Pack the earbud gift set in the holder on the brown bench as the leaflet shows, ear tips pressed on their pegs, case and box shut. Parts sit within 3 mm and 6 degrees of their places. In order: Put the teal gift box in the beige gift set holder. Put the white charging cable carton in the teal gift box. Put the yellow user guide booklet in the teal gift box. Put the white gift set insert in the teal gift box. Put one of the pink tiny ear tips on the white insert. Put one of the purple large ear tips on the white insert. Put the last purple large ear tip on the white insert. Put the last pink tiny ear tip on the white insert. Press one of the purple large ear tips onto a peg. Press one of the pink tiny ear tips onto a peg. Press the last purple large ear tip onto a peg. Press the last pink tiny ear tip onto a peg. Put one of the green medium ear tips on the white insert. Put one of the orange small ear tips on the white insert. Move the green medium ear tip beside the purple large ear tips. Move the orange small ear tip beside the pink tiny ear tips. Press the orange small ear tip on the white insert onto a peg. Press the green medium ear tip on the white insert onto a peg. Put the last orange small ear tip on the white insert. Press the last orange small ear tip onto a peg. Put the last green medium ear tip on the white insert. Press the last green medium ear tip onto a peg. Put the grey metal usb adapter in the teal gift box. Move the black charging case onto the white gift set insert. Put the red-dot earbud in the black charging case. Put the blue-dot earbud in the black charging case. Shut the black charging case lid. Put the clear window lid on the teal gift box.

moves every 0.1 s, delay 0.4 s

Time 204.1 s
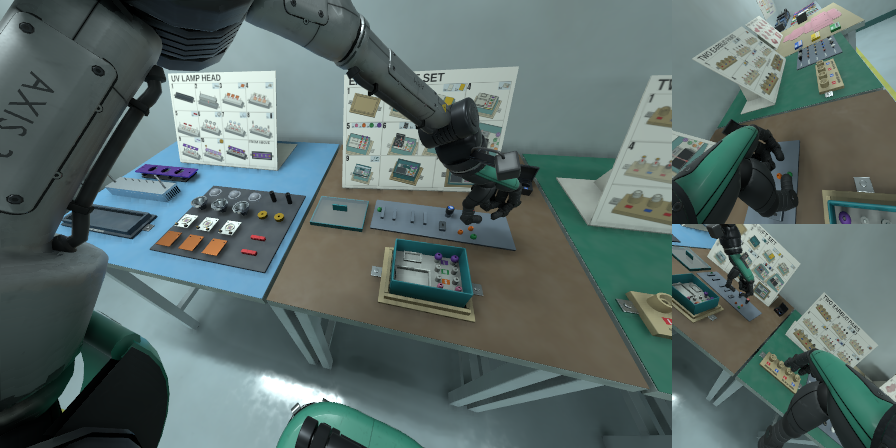C547 R618549235500600500517500599096t515488623i521606624m504606625r487607622l472604602e586523136 L568584326504599490402502481009t518471606i518436608m506456575r490460566l478461560e478496294

L499514500t500499500i500499500
hold
hold
hold
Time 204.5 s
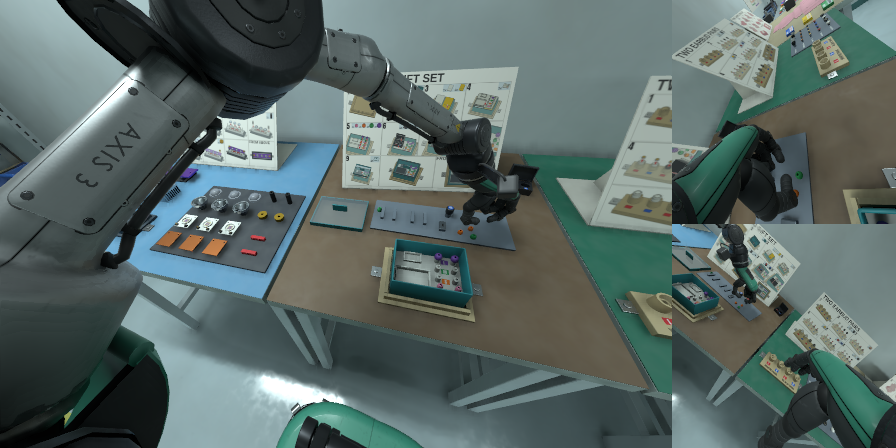C547 R618549235500600500517500599096t515488623i521606624m504606625r487607622l472604602e586523136 L573594331499600499401499486009t517471606i518438607m506456574r490460566l479461559e483506297

hold
hold
hold
hold
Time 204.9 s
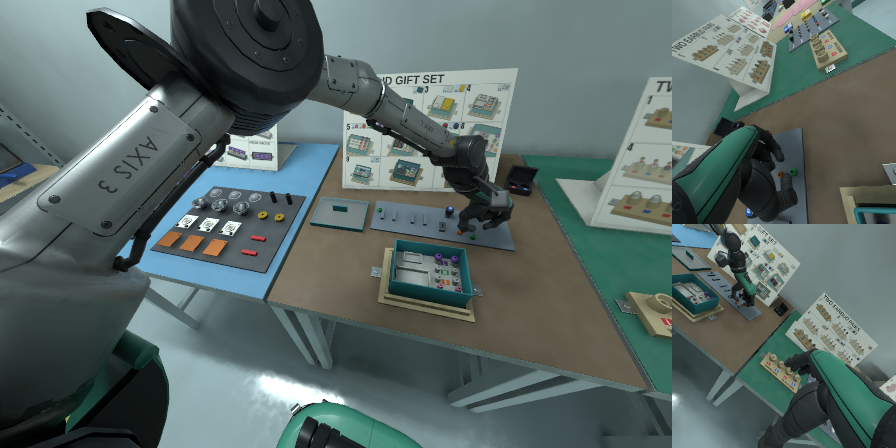C547 R618549235500600500517500599096t515488623i521606624m504606625r487607622l472604602e586523136 L572598331500600500401500486008t517470606i518437607m507456574r490460566l479461560e483509299

L500506501
Re500500501 L501512503e499513506
L501517502e499517507
L500516502e497517508
L499514500
L499512500
L500506500
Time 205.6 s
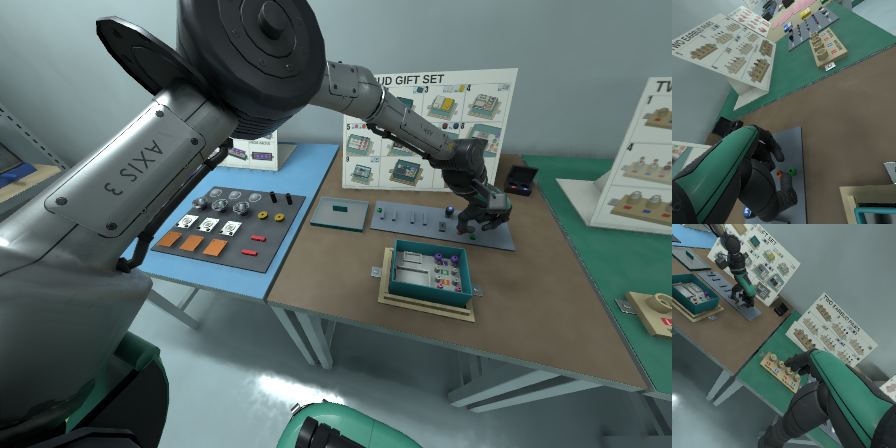C547 R618549235500600500517500599096t515488623i521606624m504606625r487607622l472604602e586523136 L573601332500600500401500486008t517470606i518437607m507456574r490460566l479461560e483513301

hold
hold
Li499499501
Li499499502
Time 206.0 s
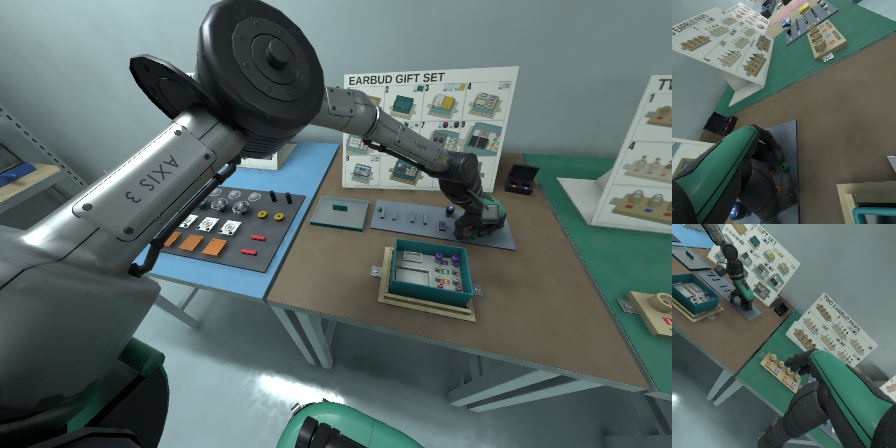C547 R618549235500600500517500599096t515488623i521606624m504606625r487607622l472604602e586522136 L573606332500600500401500486008t517470606i518437607m507456574r490460566l479461560e482516302

L499501499t500499500
L499499499t500497500i500501501e498501502
Lt500495500i500504501e497500501
Li500505500
Lt500497500i501505500
Li501505500
